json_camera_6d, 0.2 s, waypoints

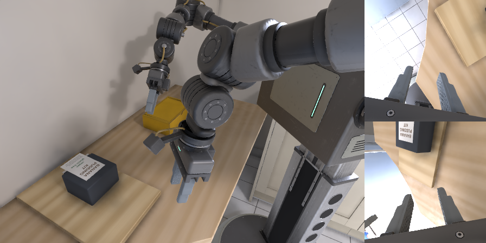R -109 -40 759, -22 97 -11, -1 11 99, 40. L -6 142 483, -22 85 48, -29 -53 80, 40. Base. Camera 1517, 3 -83 -55
{"right": {"position": [-0.109, -0.040, 0.759], "rotation": [-0.975, -0.222, 0.018, -0.007, 0.113, 0.994], "gripper": 0.040}, "left": {"position": [-0.006, 0.142, 0.483], "rotation": [-0.931, -0.038, -0.362, -0.288, -0.531, 0.797], "gripper": 0.040}, "base": [0.000, 0.000, 0.000]}

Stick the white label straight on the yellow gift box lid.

{"right": {"position": [-0.187, -0.007, 0.760], "rotation": [-0.947, -0.264, 0.182, 0.116, 0.244, 0.963], "gripper": 0.026}, "left": {"position": [-0.007, 0.142, 0.483], "rotation": [-0.931, -0.037, -0.362, -0.288, -0.531, 0.797], "gripper": 0.040}, "base": [0.000, 0.000, 0.000]}
